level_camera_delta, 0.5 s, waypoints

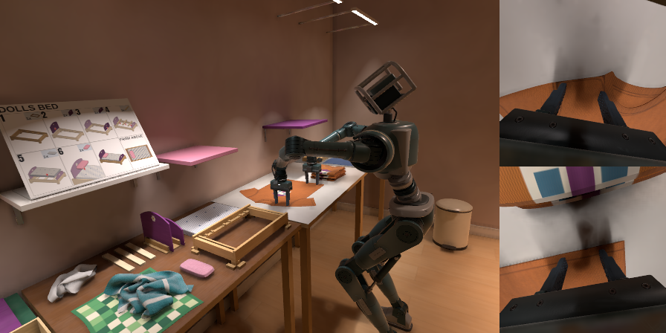R 365 568 1712, 0 100 0, 80 0 -61, 60. L 135 567 1405, 1 100 -1, -80 1 60, 60. Base. Camera 1362, -2 25 97, 100 7 0

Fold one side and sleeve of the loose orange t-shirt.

R500503500500500500481 L500502500500500500480 B500500500
